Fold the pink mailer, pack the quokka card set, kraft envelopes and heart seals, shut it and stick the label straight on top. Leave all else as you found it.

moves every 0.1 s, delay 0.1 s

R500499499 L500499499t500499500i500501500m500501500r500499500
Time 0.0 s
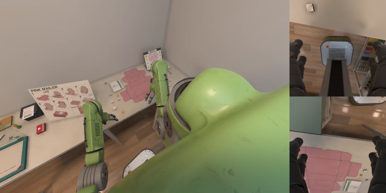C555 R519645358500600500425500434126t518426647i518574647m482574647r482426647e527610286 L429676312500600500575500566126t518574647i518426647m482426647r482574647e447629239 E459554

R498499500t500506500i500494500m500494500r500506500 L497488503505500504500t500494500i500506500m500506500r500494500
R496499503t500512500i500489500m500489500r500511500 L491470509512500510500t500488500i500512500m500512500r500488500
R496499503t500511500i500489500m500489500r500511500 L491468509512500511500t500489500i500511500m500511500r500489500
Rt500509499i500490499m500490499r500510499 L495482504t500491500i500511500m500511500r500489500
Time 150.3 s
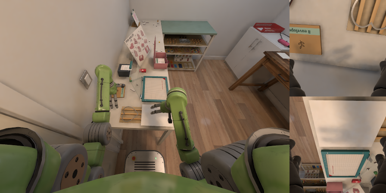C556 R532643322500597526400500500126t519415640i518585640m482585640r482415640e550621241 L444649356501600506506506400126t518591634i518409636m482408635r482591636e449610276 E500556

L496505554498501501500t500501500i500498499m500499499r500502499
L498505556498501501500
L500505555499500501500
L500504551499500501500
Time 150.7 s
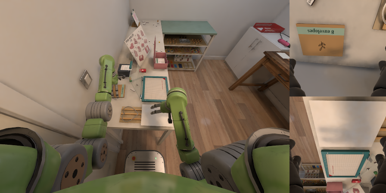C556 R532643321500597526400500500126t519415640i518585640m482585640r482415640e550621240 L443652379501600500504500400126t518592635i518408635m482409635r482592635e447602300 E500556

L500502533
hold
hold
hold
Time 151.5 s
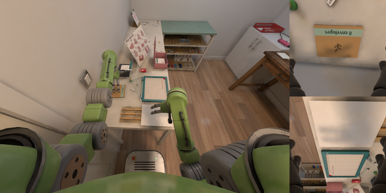C556 R532643321500597526400500500126t519415640i518585640m482585640r482415640e550620240 L443653390500600500504500400126t518592635i518408635m482408635r482592635e447594313 E500556

hold
hold
hold
L502517497
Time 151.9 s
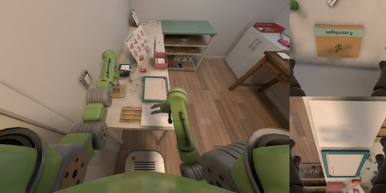C556 R532643321500597526400500500126t519415640i518585640m482585640r482415640e550620240 L443653390500600500504500400126t518592635i518408635m482408635r482592635e447594313 E500556

L504534496
L504540496
L502532498
L501527498
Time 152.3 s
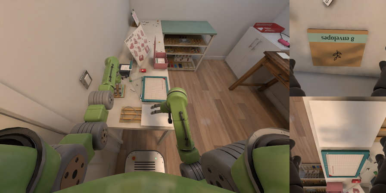C556 R532643321500597526400500500126t519415640i518585640m482585640r482415640e550620240 L444666390500600499504499400126t518592635i518408635m482408635r482592635e447598313 E500556

L501522498
L500519499501501500500
L500518499
L500512499
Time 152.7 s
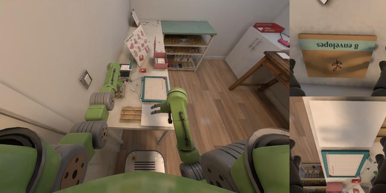C556 R532643321500597526400500500126t519415640i518585640m482585640r482415640e550620240 L444676389500600500503500400126t518592635i518408635m482408635r482592635e447602313 E500556

hold
hold
hold
hold
hold
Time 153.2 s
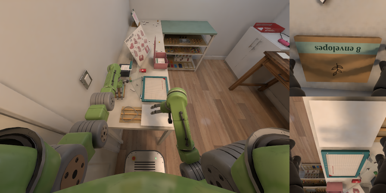C556 R532643321500597526400500500126t519415640i518585640m482585640r482415640e550620240 L444678390500600500504500400126t518592635i518408635m482408635r482592635e447602313 E500556

L500498498
hold
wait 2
Lt500494505i500503502m500506505r500496503
Lt500488508i500509506m500512508r500490506
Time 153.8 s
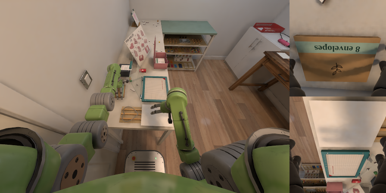C556 R532643321500597526400500500126t519415640i518585640m482585640r482415640e550620240 L444678389500600500503500400126t518592635i518408635m482408635r482592635e447603313 E500556

Lt500487509i500509507m500513509r500489508
Lt500489507i500512508m500512507r500487508
Lt500502498i500503501m500502501r500499500
Lt500497499i500508502m500509503r500495501
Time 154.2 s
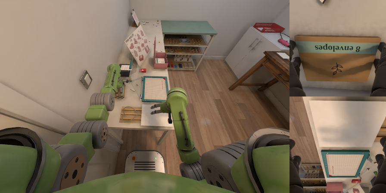C556 R532643321500597526400500500126t519415640i518585640m482585640r482415640e550620240 L444678389500600500503500400126t518581643i518417642m482418642r482582642e447603313 E500556

Lt500491502i500515505m500518506r500487504
Lt500487505i500519507m500521507r500480507
Li500517506
hold
